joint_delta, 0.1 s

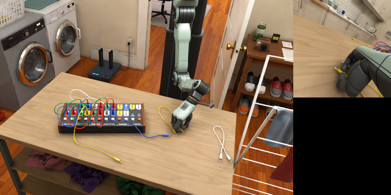R joints -28 13 108 -37 -93 54, 612 151 0, 15 0 -99, 80 -59 12, 0, tips 22 43 128, 25 68 130, 8 53 84, -13 49 74. Torso joints 600. Base. Camera 1662 220 993, -77 -20 -60, -30 95 6

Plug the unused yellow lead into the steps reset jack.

R499506535496483487500t501508496i501493497m500500500r500500499
